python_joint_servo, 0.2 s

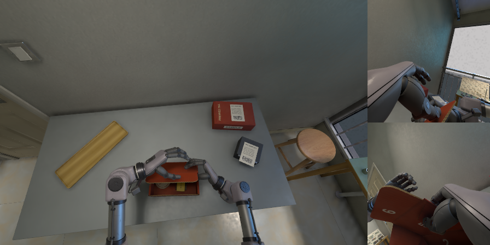R joints -15 1 93 109 -57 -39, 360 -16 172, 2 100 -9, 94 1 34, 4, tips 14 35 123, 21 53 124, 5 56 125, -12 59 122, -36 86 110. L joints -15 -3 123 75 -74 -19, 349 9 275, -16 -88 -45, -81 38 -45, 66, tips 16 -8 125, 24 -89 125, 5 -89 125, -15 -89 122, -36 -86 110. Torso joints 592. Base. Head 0 63. Camera 223 0 905, 45 0 -89, 0 -100 0
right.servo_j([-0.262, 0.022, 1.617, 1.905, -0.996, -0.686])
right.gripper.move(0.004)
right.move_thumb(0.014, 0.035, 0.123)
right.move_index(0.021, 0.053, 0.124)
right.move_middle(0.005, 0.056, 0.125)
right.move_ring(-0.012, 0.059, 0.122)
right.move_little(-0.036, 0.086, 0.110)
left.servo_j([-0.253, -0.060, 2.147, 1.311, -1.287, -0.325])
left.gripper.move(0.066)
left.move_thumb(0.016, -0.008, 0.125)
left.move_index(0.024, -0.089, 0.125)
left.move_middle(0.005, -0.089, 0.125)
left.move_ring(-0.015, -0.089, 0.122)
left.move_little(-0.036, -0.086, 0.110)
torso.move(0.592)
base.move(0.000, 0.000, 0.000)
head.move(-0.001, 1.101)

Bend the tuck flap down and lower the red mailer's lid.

right.servo_j([-0.274, 0.011, 1.642, 1.845, -0.965, -0.594])
right.gripper.move(0.000)
right.move_thumb(0.018, 0.060, 0.112)
right.move_index(0.020, 0.041, 0.118)
right.move_middle(0.005, 0.047, 0.120)
right.move_ring(-0.012, 0.054, 0.121)
right.move_little(-0.037, 0.087, 0.109)
left.servo_j([-0.362, -0.079, 2.192, 1.290, -1.182, -0.429])
left.gripper.move(0.071)
left.move_thumb(0.015, -0.003, 0.124)
left.move_ring(-0.015, -0.090, 0.122)
left.move_little(-0.037, -0.089, 0.109)
